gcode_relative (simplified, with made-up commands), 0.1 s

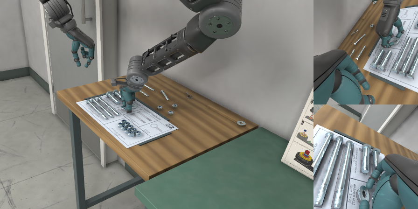R 254 39 3, -1 0 -100, 32 95 0, 14, tips 17 26 106, 18 65 108, 7 44 67, -10 41 59. L 182 247 129, -8 5 -100, -84 54 10, 4, tips 15 -33 124, 16 -61 126, 6 -44 74, -10 -40 66. Base. Camera -296 -847 568, 55 70 -46, 80 -59 5

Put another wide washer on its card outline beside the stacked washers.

T1 G91 G1 X0.1 Y-0.3 Z-0.3 A0.0 B0.0 C0.0 S11.0
